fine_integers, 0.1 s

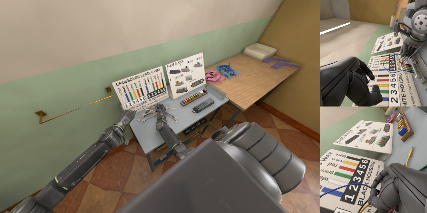R 585 -329 66, 99 12 9, 14 -96 -23, 0, tips 13 34 90, 16 45 92, 6 38 53, -8 36 47, -18 35 43. L 525 -106 173, 72 -29 -63, -9 86 -50, 6, tips 15 -26 90, 15 -53 92, 5 -37 62, -8 -34 56, -18 -33 49. Base. Head -34 50. Camera 117 -43 699, 53 -36 -77, -56 -83 0
58454,-32890,6638,-19622,1054,-21122,0,1296,3418,8967,1583,4550,9166,552,3756,5274,-805,3606,4673,-1845,3489,4254,52467,-10581,17282,-3635,22885,-5656,625,1458,-2605,9033,1490,-5309,9183,524,-3673,6210,-821,-3387,5555,-1820,-3336,4938,0,0,0,-5945,8726

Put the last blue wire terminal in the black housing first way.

58365,-32839,6444,-20030,-388,-20401,0,1695,4768,8118,1877,3101,8217,549,3782,5345,-812,3621,4667,-1801,3496,4336,52487,-10605,17268,-3633,22888,-5647,679,1472,-2606,9069,1479,-5264,9191,519,-3681,6228,-825,-3419,5559,-1763,-3352,4866,2,15,1,-5916,8726
